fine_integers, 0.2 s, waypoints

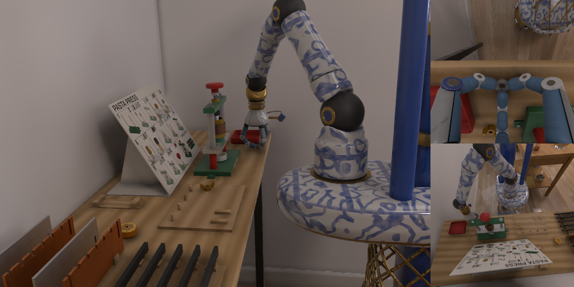R 310 -372 807, 0 0 -100, 53 85 0, 18, tips 0 -18 132, 15 9 132, -12 7 132. Base. Camera 207 1108 1273, 17 -94 -29, -99 -16 -5
30952,-37153,80704,8707,30159,22,1759,0,-1827,13219,1527,934,13180,-1211,747,13176,0,0,0

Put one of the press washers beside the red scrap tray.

30957,-37180,79859,8673,30124,-41,267,0,-1508,13040,1163,696,12957,-875,516,12911,-6,5,-1
